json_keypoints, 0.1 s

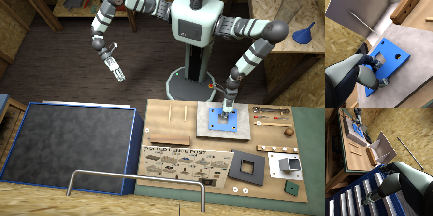R 507 -284 214, 14 23 -96, 49 83 27, 81, tips 13 -10 103, 18 89 104, 3 90 105, -11 90 102. L 431 350 89, -5 -1 -100, -94 -34 5, 32, tips 11 -17 104, 20 -61 106, 6 -62 106, -8 -36 47. Base. Camera 911 286 1136, -31 -24 -92, -43 90 -9
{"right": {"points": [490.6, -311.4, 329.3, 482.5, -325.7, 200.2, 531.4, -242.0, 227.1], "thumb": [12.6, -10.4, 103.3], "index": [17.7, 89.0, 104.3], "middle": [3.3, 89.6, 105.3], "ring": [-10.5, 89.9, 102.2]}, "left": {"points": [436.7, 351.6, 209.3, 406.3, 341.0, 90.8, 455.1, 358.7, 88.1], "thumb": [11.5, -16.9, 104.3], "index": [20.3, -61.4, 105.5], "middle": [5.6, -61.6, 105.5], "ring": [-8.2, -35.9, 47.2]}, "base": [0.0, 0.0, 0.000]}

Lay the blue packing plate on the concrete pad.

{"right": {"points": [490.6, -311.4, 329.3, 482.6, -325.7, 200.2, 531.5, -242.0, 227.1], "thumb": [12.5, -10.3, 103.3]}, "left": {"points": [436.1, 352.3, 208.7, 413.0, 342.5, 89.8, 448.0, 355.6, 87.8], "thumb": [12.4, -32.4, 100.7], "index": [18.8, -53.6, 103.6], "middle": [5.0, -53.3, 103.5], "ring": [-8.2, -35.5, 47.1]}, "base": [0.0, -0.1, 0.000]}
